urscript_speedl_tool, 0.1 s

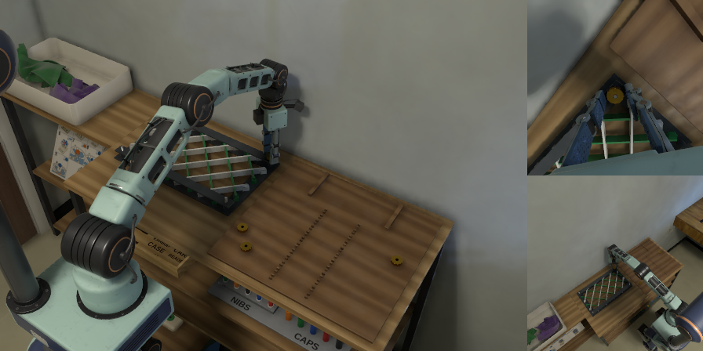R 19 1091 1299, -1 100 0, 39 0 -92, 39. Base. Camera 1147, 0 67 74, 100 0 0

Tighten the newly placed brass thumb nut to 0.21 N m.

speedl(in_tool([0.001, 0.001, 0.003, 0.01, 0.00, 1.90]), a=5)
rq_move(255)
set_base([0.000, 0.000, 0.00])
